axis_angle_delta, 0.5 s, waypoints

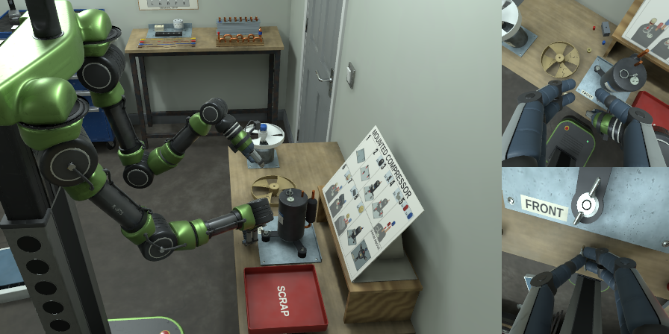R 503 99 845, -4 14 -99, 32 -94 -14, 0, tips 0 -8 145, 12 5 146, -12 7 146. L 543 192 1118, 47 24 -85, 46 -89 0, 29, tips 0 23 146, 12 -22 146, -12 -22 147. Base. Camera 419 -1080 2017, 6 81 -59, 100 -8 1

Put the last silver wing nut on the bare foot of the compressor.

right position: -6.3 -0.2 3.7; thumb: 0.0 0.9 -0.5; index: 0.0 -0.9 -0.4; middle: 0.0 -0.6 -0.3
left position: 0.0 0.0 0.0; gripper: 2.9; thumb: 0.0 0.0 0.0; index: 0.0 -0.1 0.0; middle: 0.0 0.0 0.0
